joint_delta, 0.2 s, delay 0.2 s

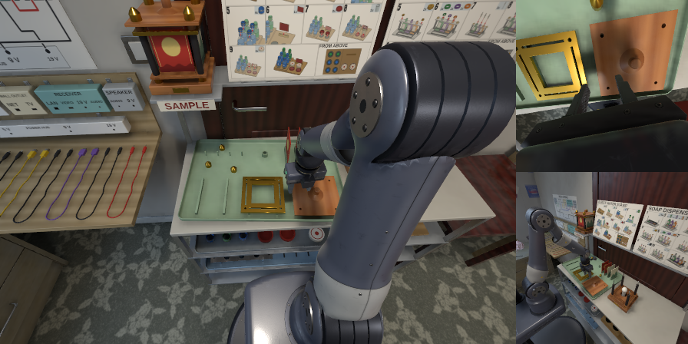R joints 1 24 111 0 41 -7, 416 -8 93, 8 0 -100, 10 -100 1, 50. Torso joints 492. Base. Camera 16 149 691, 62 -4 -78, -6 -100 0

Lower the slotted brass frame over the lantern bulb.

R408578418495549683500
